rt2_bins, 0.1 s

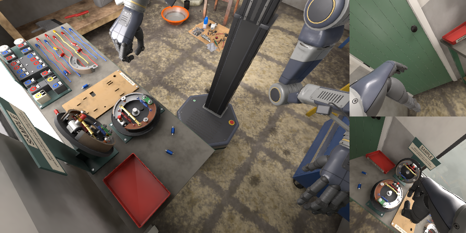R 431 -213 258, 0 0 -100, 100 0 0, 4, tips 18 32 104, 19 58 105, 6 43 73, -10 40 65, -21 39 58. L 442 404 164, 29 0 -96, -96 0 -29, 96, tips 15 12 123, 21 -106 124, 4 -106 125, -13 -107 122, -28 -104 102. Base. Camera 700 138 640, -40 -27 -88, -59 81 2

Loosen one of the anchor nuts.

0 129 132 121 128 128 128 227 128 128 128 128 128 128 128 128 128 128 128 128 128 128 128 128 128 128 128 128 128 0 128 128 128 128 128 128 128 128 128 128 128 128 128 128 128 128 128 128
